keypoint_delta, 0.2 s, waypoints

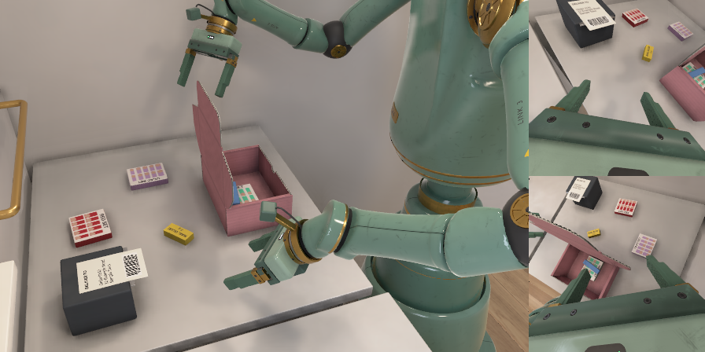R -142 477 1040, -33 79 -52, -83 2 55, 100. L -32 624 628, -71 64 30, 39 0 92, 90. Base. Camera 712, 0 57 82, 100 0 0

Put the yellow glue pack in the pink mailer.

R480503508514498502503496484 L500500500 B500500500
